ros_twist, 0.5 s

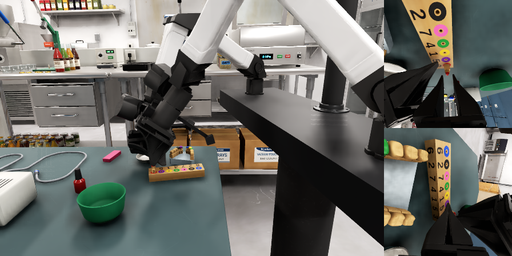R 418 -6 37, 0 84 -54, 8 54 84, 0. L 441 18 54, 61 2 -79, -4 100 0, 18. Camera 417 633 325, -12 -95 -29, -99 13 -2

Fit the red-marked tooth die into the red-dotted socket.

right_twist: {linear: {x: -0.004, y: 0.000, z: -0.017}, angular: {x: 0.00, y: 0.01, z: 0.00}}
right_gripper: {position: 0.000}
left_twist: {linear: {x: 0.000, y: 0.000, z: -0.018}, angular: {x: 0.00, y: 0.00, z: 0.00}}
left_gripper: {position: 0.015}
